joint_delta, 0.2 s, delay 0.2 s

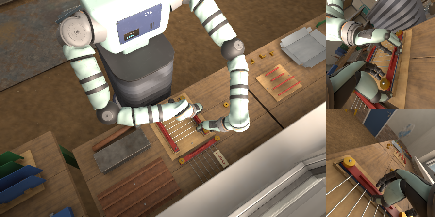R joints 56 18 -63 82 83 -63 -10, 418 90 30, 0 0 -100, 0 100 0, 18, tips 13 24 104, 19 57 105, 5 53 104. L joints 70 27 -71 46 142 -92 -77, 517 88 34, -1 -1 -100, 60 80 -1, 39, tips 13 -13 104, 21 -65 105, 5 -64 106. Torso joints 232. Base. Camera 709 -263 1001, -37 22 -90, 52 85 0

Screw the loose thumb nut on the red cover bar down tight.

R505504501510503493512501t500499500i501499500m500503501 L504508501515502498511501t500500500i500499500m500500500 B500500500
